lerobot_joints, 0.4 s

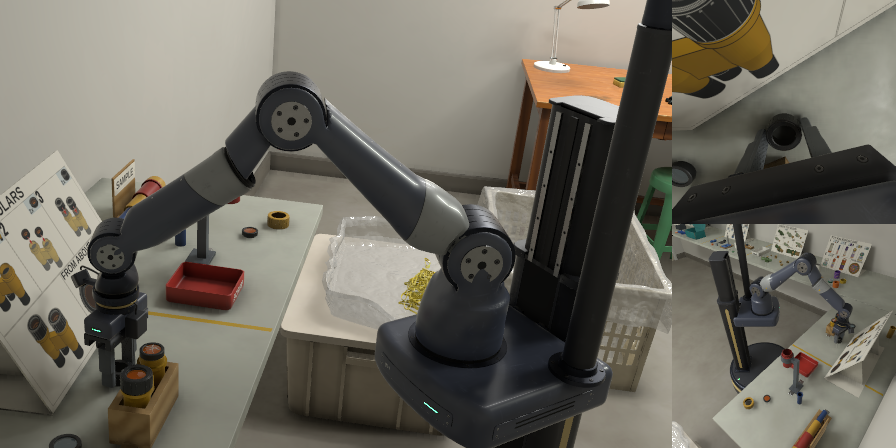R joints 26 60 67 0 53 -156, 558 -242 798, 0 0 -100, -77 -64 0, 48. Torso joints 480. Base. Camera 878 844 1579, -50 -76 -41, -85 52 8
{"j1.pos": 26.0, "j2.pos": 59.7, "j3.pos": 66.6, "j4.pos": 0.2, "j5.pos": 53.5, "j6.pos": -156.2, "grip.pos": 43, "t1.pos": 479.9, "forward.pos": 0.0, "left.pos": 0.0, "turn_left.pos": 0.0}

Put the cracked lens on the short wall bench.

{"j1.pos": 26.2, "j2.pos": 59.1, "j3.pos": 66.8, "j4.pos": 0.4, "j5.pos": 53.8, "j6.pos": -156.4, "grip.pos": 53, "t1.pos": 480.0, "forward.pos": 0.0, "left.pos": 0.1, "turn_left.pos": 0.0}
